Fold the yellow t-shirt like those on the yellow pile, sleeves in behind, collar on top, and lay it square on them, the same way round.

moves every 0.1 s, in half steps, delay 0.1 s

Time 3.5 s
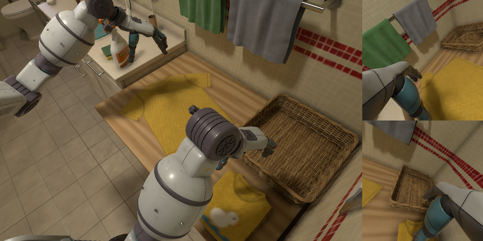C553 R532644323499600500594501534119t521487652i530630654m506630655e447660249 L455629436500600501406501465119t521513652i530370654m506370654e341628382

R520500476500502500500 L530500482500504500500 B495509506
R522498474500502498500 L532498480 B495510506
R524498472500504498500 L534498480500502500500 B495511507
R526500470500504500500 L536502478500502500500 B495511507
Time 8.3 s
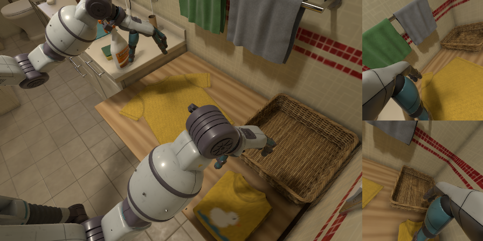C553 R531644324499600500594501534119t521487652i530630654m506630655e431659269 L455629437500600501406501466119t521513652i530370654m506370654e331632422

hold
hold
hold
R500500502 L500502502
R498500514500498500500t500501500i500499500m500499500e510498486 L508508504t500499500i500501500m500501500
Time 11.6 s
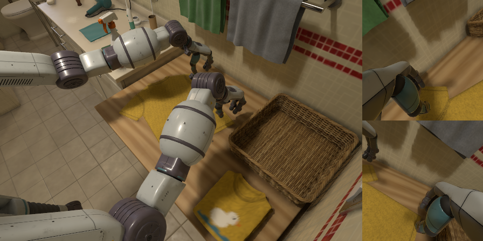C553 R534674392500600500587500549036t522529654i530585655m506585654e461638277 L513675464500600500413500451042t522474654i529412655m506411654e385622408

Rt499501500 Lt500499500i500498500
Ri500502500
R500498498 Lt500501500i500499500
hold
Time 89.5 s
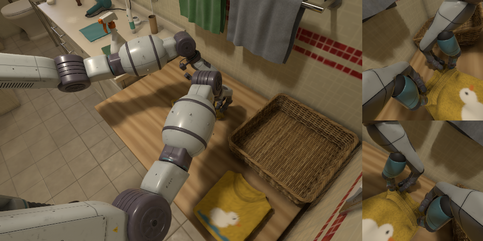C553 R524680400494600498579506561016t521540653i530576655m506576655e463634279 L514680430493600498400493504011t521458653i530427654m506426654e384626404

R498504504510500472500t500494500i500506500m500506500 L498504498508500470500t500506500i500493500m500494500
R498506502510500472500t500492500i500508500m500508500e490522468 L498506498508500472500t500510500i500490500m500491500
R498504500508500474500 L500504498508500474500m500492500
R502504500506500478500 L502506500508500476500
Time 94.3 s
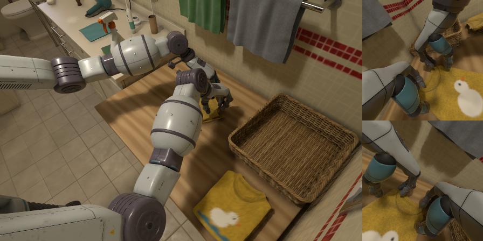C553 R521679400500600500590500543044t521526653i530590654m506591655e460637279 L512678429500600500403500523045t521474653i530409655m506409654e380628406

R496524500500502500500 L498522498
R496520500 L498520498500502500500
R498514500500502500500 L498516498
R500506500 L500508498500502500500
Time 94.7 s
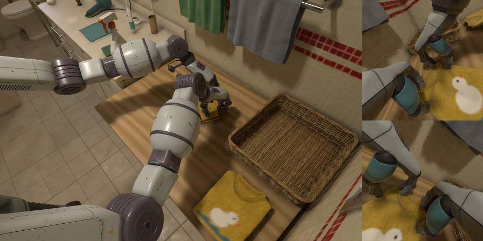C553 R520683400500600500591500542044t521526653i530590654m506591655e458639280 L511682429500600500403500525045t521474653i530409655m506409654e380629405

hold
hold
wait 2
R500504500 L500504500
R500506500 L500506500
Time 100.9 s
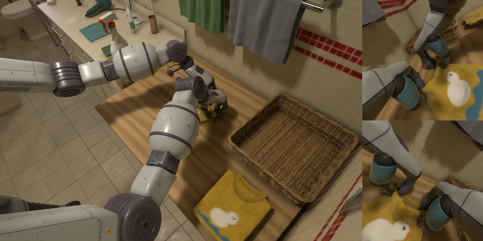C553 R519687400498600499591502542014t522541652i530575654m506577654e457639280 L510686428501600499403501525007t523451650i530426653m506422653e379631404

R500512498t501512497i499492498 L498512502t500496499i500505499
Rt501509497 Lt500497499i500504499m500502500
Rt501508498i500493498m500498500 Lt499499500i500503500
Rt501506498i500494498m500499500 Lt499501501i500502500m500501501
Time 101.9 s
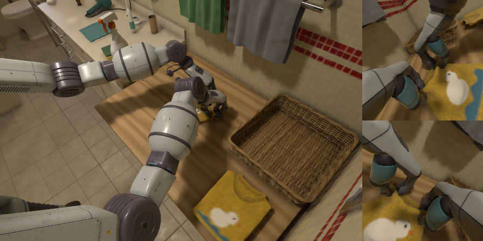C553 R519687400499600499591501542007t522546651i530573654m506573653e457640280 L510686428501600499403501525004t523451651i530427654m506425653e378631404

Rt503526489i499481492m500492497 L496512504t502476490i499519493m500509497
Ri499480492 L494512504
R498514496t503526489 Lt502476489
R498512496m501491497 L494512504t503475489i500520492m500509497
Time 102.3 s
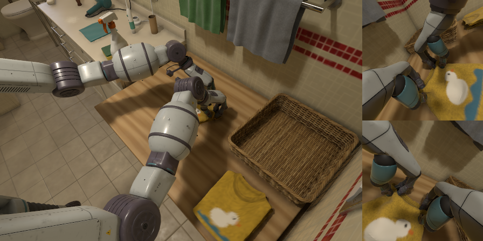C553 R519687400499600499591501542006t522547651i529573654m506573653e457640280 L510685428501600499403502525003t523450651i529427654m506426653e378631404

Ri500479492
Rt503527489
Li499521492m501509497
R500514498t503527489i498479492m500491496
Rt503527489 Lt502474489
Rm500490496 Lm501509496
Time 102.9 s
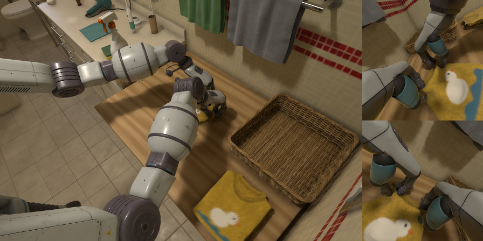C553 R518687399499600500591501542005t522547651i530573654m506572654e457640279 L509685428501600499403502525002t523450651i530427654m506427653e378631404

R500512498t503528488i499478491
Lt502473488i499522491m500510496
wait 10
R500506496 L496506504
R500500496 L496500502
R500492496 L496492502502498502500
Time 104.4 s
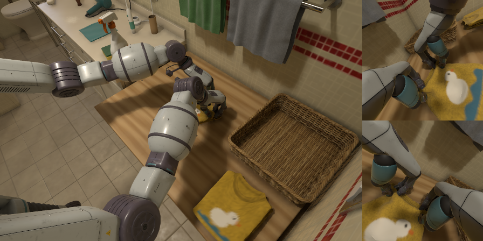C553 R518686399499600499591501542005t522547651i529573654m506572654e457640279 L509685428501600499403501525002t523450651i530427654m505428653e377631405

R498484498500502500500 L496484502
R496476496 L494476502502500502500
R494474496 L494472500500500504500
R494472496 L492472498
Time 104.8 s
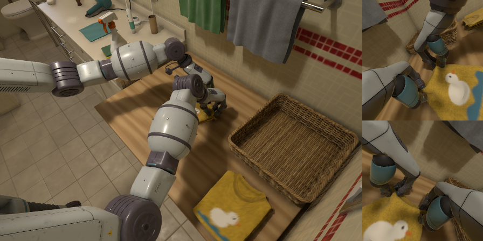C553 R518682399499600500591501541005t522547651i529572654m506572654e457640279 L508681428500600500403500525001t523450651i530427654m505429653e376631406

R492474496 L492472498
R490474496 L490474496
R488472496 L488472496500500500500
R488472496 L486472496
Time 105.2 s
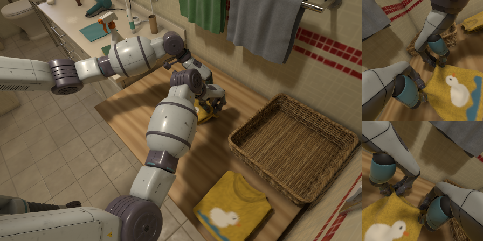C553 R516676399499600500591501541005t522547651i529572654m506572654e458639278 L507675428499600500403499525001t523450651i530427654m505429653e374630408

R486474494 L484474498
R486478494 L486478496
R486480494500500500500 L486480494
R488484494e506496494 L488484496
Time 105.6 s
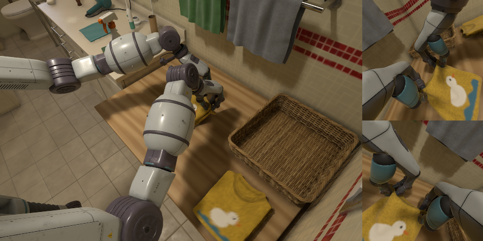C553 R514670398499600500591501541005t522547651i529572654m506572654e458640278 L504669427500600500403500524001t523450651i530427654m505429653e372631409

R490486496 L488486498
R494492498
L496500498
hold
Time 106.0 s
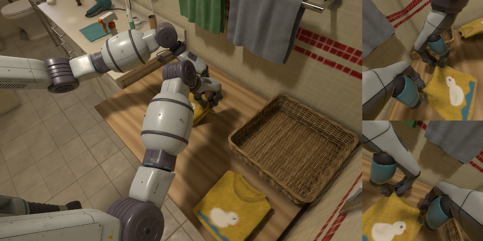C553 R512667397499600500591501541005t522547651i529572654m506572654e459639277 L502666426500600500403500524001t523450651i530427654m505429653e370631410

hold
hold
R500502498
hold
R498498498 L498498500
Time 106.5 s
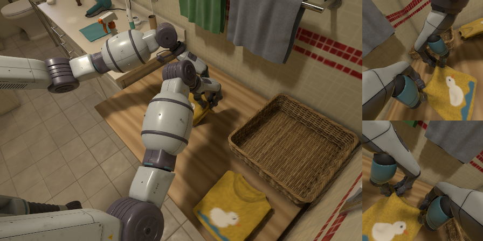C553 R512667397499600500591501541005t522547651i529572654m506572654e459639277 L502666426499600500403499524001t523450651i530427654m505429653e370631410

R492488496 L492490498
R486480494500498498500 L488480496
R482474492 L484474492
R480472488 L482470488
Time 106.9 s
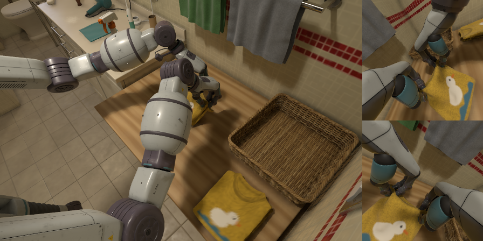C553 R510664396500600500591500542005t522547651i529572654m506572654e459639276 L500663425500600500403499524001t523450651i530427654m505429653e368631411

R482466486 L480468486
R480464484 L480464486
R480462482 L478462484
R478462478 L476462478
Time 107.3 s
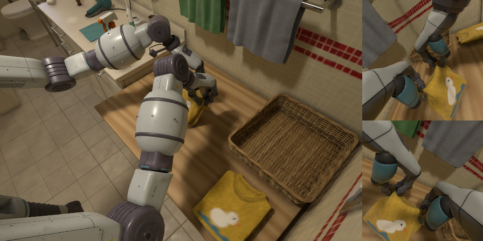C553 R506657393500600500591500542005t522547651i529572654m506572654e459639274 L496656422500600501403500524001t523450651i530427654m505429653e365631413

R478462474498498502500 L476464474
R478464472 L476466472498498500500
R480468470 L476468470
R478472466500498500500e508500474 L474472466500496500500
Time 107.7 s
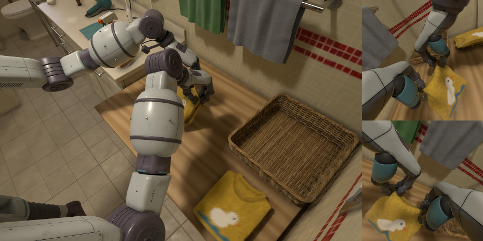C553 R501649388500600500590500543005t522547651i529572654m506572654e460640271 L492649417500600500403500523001t523450651i530427654m505429653e361632414

R478474460498494500500 L474472460500496502500
R482474452498492500500 L474474450498494502500
R484476442496492500500 L476474440496492500500
R485478434496490500500 L475478432496490500500
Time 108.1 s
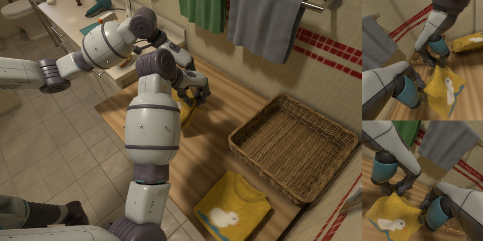C553 R497644379501600499588500547005t522547651i529572654m506571654e462640263 L486643407500600499402501519001t523450651i530427654m505429653e358634413

R489478430494488500500 L477478424496488500500
R495480426494488500500 L481480420496488500500
R497484424494488498500 L485482418494488498500
R501488424494488498500 L489488420494488498500
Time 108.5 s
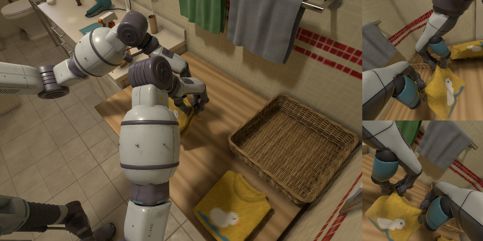C553 R496640364502600496584500554004t522547651i529572654m506571653e463640251 L483639392502600496401502511001t523450651i530427654m505429653e357639408

R505490426494488500500e515486426 L493490422496488498500
R509492428494490500500 L499492426496490500500
R513492430494490498500i500478491 L501494428496492500500
R515494434496492498500 L505496430496492498500
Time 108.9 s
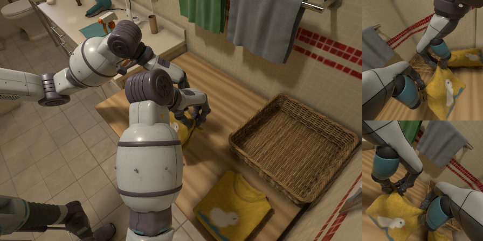C553 R497638350504600493580501560004t523547651i530572654m506571653e466637236 L482637376504600493400504503001t522450651i530427654m505429653e359643401

R515496436496492500500 L507496432496492498500
R515498436496492500500m501491496 L507496434496492498500
R515496438496492498500t502529488 L507496434498494498500
R517498438496494498500 L509498434498494498500
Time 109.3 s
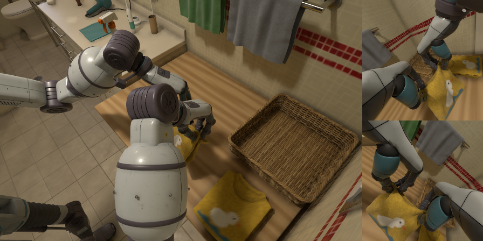C553 R500637337506599491576501565004t523547652i531572654m506571654e466634223 L484636363506599491400506498001t522450651i530427654m505429653e363647394

R518496440496494498500 L509498438496494498500
R516498442496494498500i498477491m500490496 L510496440496494498500
R516498446496494498500 L510496442e520496492
R516498448 L512496444498496498500e522488504
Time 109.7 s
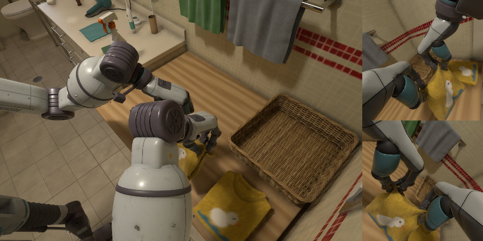C553 R503637327508599489574501567004t523547652i530572655m506571654e465631212 L485636350508599489400507494001t522450651i530427654m505429653e367648389

R500498500500500500500t502530487 L500500510500500500500i499522491e496504496
Ri499476490m501490495 L494504530
hold
hold
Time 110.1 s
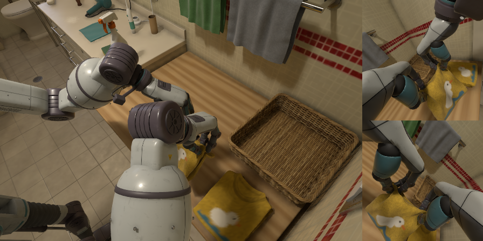C553 R503637327508599489574501567004t523547652i530572655m506571654e465631212 L485636352508599489400507494001t522450651i530427654m505429653e366649388

hold
hold
hold
hold
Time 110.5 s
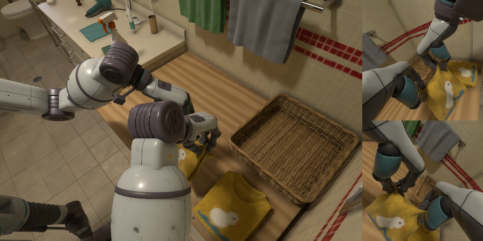C553 R503636327508599489574501567004t523547652i530572655m507571654e465631212 L485636352508599489400507494001t522450651i530427654m505429653e366649388

hold
hold
hold
hold
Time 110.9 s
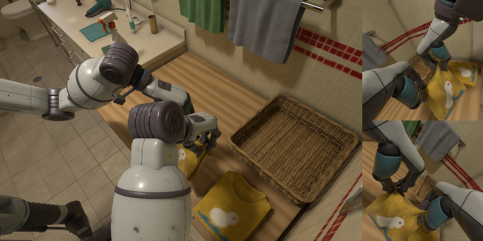C553 R503636327508599489574501567004t523547652i530572655m507571654e465631212 L485636352508599489400507494001t522450651i530427654m505429653e366649388

hold
hold
Re490514508
Re474536524
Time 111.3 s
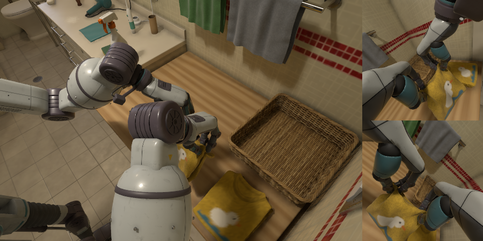C553 R503636327508599490574501567004t523547652i530572655m507571654e465632213 L485636352508599489400507494001t522450651i530427654m505429653e366649388

Re460552538
Re454558546
Re452556550
Re450554552
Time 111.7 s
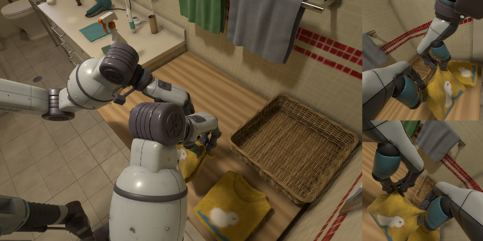C553 R503637327507599490574501567004t524547652i530572655m507571654e456643221 L485636352508599489400507494001t522450651i530427654m505429653e366649388

Re450550556
Re450546558
Re450544560
Re451540562
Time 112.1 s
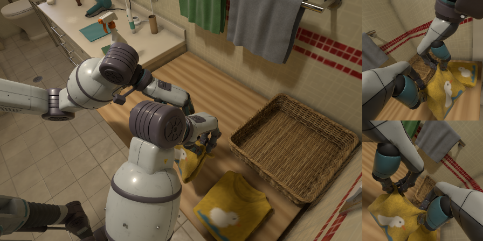C553 R503637327507599490574501567004t524547652i530572655m507571654e446652233 L485636352508599489400507494001t522450651i530427654m505429653e366649388

R500500500e451536564
Re451532566
Re449528568
Re449524568
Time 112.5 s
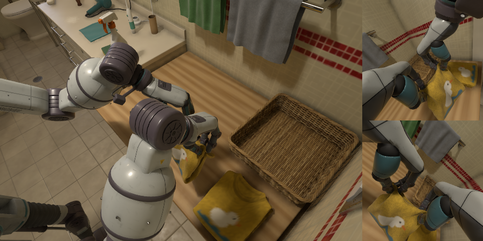C553 R503637327507599490574501568004t524547652i530572655m507571654e435659246 L485636352508599489400507494001t522450651i530427654m505429653e366649388

Re451520570
Re451518570
Re453514570
Re468506548
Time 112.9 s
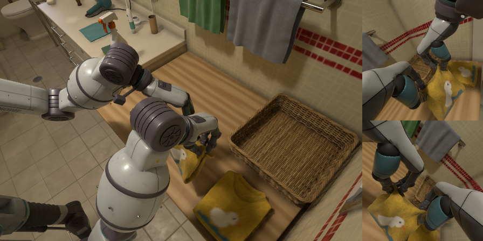C553 R503637327507599490574501568004t524547652i530572655m507571654e425663260 L485636352508599489400507494001t522450651i530427654m505429653e366649388

hold
hold
hold
hold
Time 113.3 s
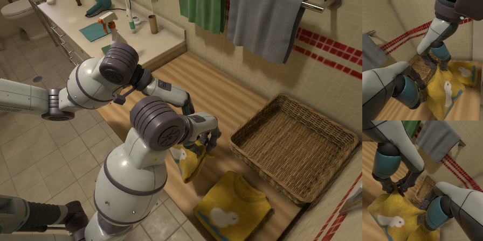C553 R503637327508599490574501568004t524547652i530572655m507571654e424663263 L485636352508599489400507494001t522450651i530427654m505429653e366649388

R504502496e508500486 L500500498e500496508
R508504490498500498500e516498470 L502500494500498500500e502492516
R510504484498498498500e522498460 L506500488e502488520
R510502482498498498500e522496460 L508500482498498498500e506488516
